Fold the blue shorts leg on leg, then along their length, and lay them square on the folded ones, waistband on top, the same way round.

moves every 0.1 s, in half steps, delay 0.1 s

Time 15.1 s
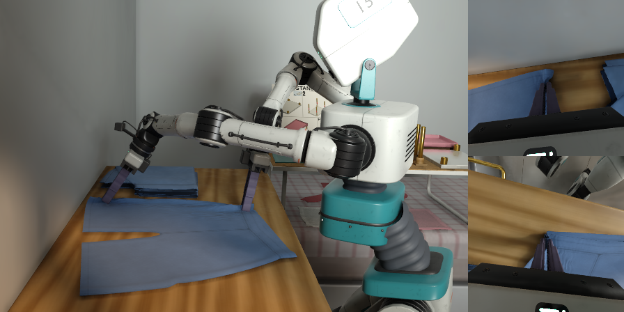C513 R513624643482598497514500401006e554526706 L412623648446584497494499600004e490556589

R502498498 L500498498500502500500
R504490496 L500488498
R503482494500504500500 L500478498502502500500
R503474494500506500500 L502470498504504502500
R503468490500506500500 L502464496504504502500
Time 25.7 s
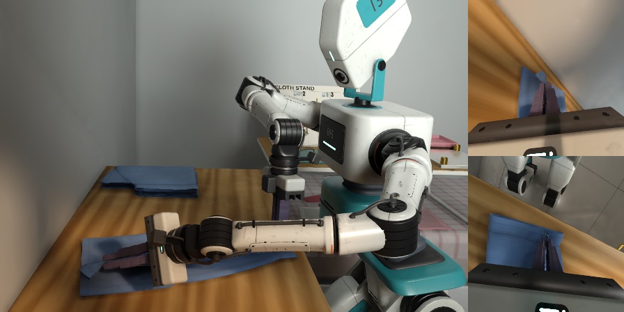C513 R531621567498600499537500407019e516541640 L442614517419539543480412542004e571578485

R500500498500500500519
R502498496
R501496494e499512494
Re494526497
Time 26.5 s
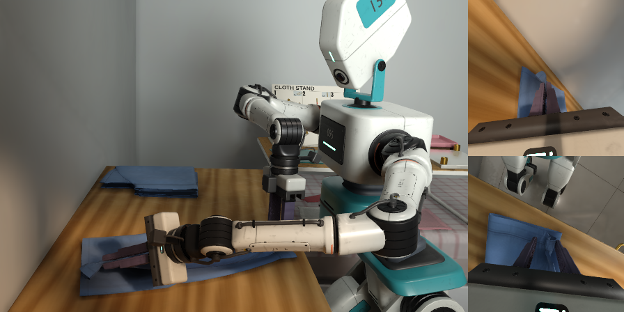C513 R531620566498600499537500407054e514547639 L442614517419539543480412542004e571579485

R495484494 L500498500
R494474499 L500496500500500500531
R488462501 L506494497
R482454504 L513490493
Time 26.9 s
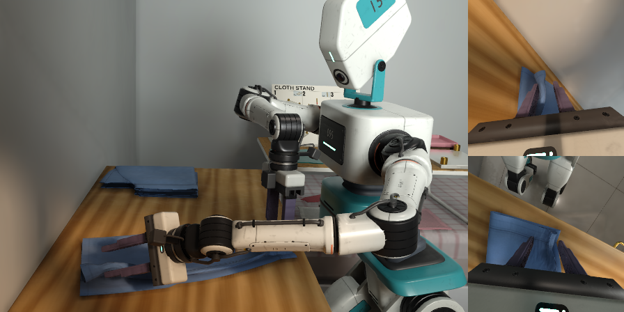C513 R530616565499600499537500407064e515546639 L442613517419539543480412542039e572578484

R477448509 L523484488
R469444511 L529480485498500500504
R464444518 L536476480491500495500
R460446524 L540470478483500492506
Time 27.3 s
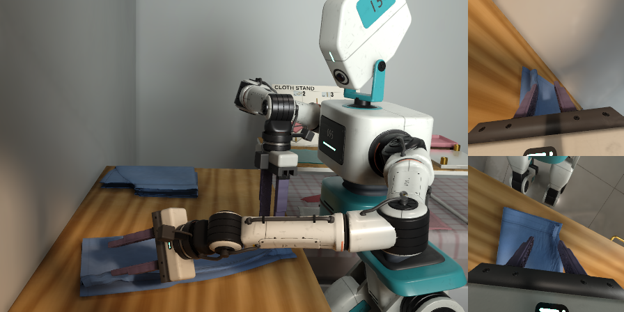C513 R525605566498600499537500407064e515542641 L446610515419540543480412543043e576576483

R459450531 L538456480477500488500
R457454535 L534446482472502487508
R458462537 L526440483470502485500
R462470536 L519442486470500483507
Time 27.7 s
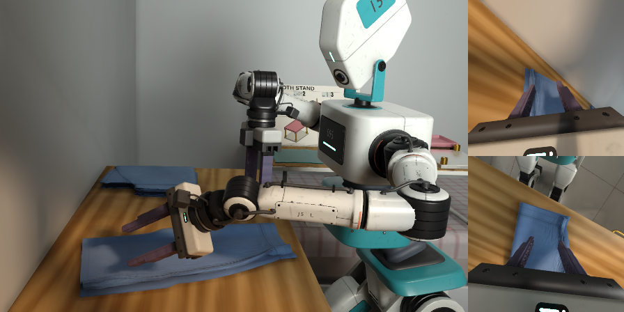C513 R515593574499600499537500407064e513537650 L456599510423554534472424559057e582567480

R469480531 L509450491470500485500e477468507
R476486525 L503462494475500489500e475472507
R487494513 L500480496485500494500
hold
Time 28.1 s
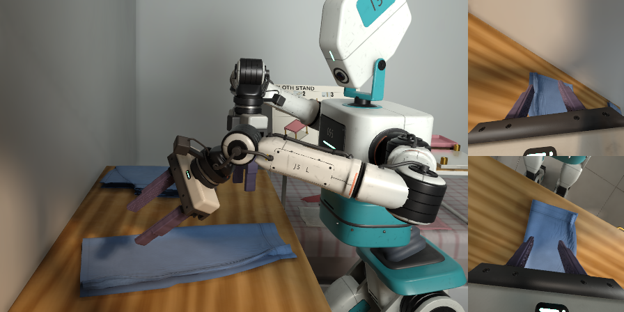C513 R509589580499600499537500407064e511536654 L458590508429567522466440572064e578562481

L500500500
hold
hold
hold
R494502501500506498500 L502504502500494498500
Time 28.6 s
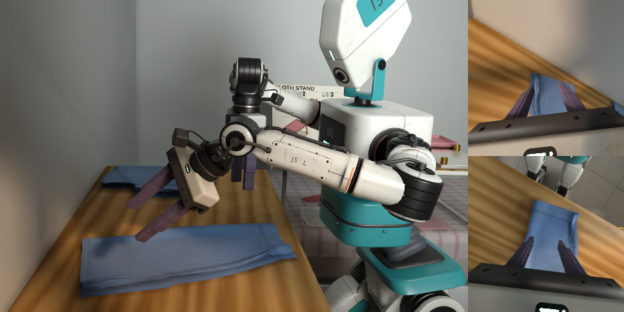C513 R509589580499600499537500407064e511536654 L458589508430568521465441573064e577561482

R490506501498514496500 L505506506499490494500
R488508501498516496500 L505506510499488492500
R486508501497518494500 L507508509499488492500
R486508500497520494500 L509510507497486492500
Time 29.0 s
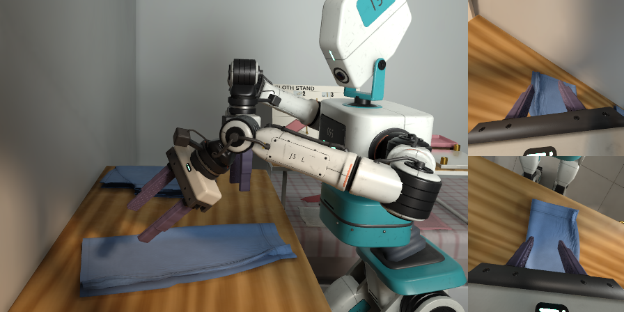C513 R507590580501600498529498404064e511537655 L458590509431570516459443571064e576561482

R484508500497522494500 L507508509497484492500
R484508502495522494500 L509508511499482492500
R482510502495524492500 L511510511499482490500
R480510500495526492500 L511512513497480488500
